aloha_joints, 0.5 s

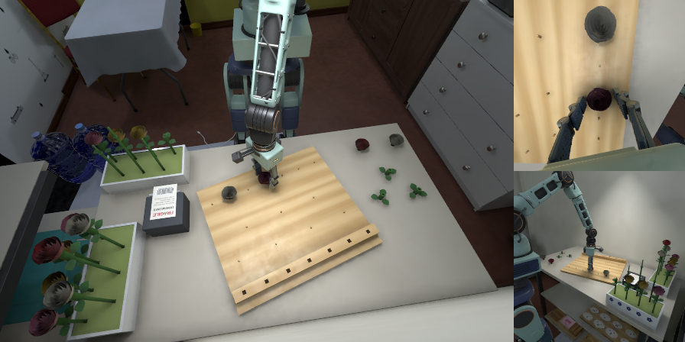R joints -9 52 -13 106 25 24 29, 497 -13 835, 0 0 -100, -78 -62 0, 62. Torso joints 451. Base. Camera 904 -18 1524, -53 -3 -85, 2 100 -5
[-0.152, 0.908, -0.223, 1.857, 0.438, 0.426, 0.507, 0.45, 0.451, 0.000, 0.000, 0.000]

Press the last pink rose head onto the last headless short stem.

[-0.152, 0.907, -0.223, 1.857, 0.438, 0.426, 0.508, 0.31, 0.451, 0.000, 0.000, 0.000]
